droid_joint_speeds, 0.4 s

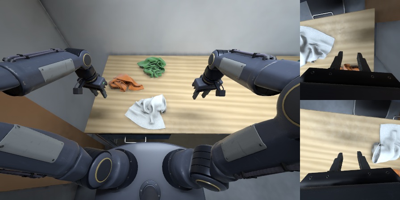R joints -65 17 -73 111 -5 61 -15, 378 -254 1014, 1 0 -100, -18 98 0, 40. L joints -11 8 -10 109 -21 65 -4, 388 260 1012, 1 0 -100, 24 97 0, 40. Torso joints 499. Base. Head 0 57. Camera 41 0 1499, 54 0 -84, 0 -100 0

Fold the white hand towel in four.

[-0.03, -0.01, 0.19, 0.24, -0.08, -0.23, -0.26, 0.63, 0.03, 0.07, 0.08, 0.15, -0.03, -0.21, -0.55, 0.63, 0.000, 0.000, 0.000, 0.000, 0.00, 0.00]
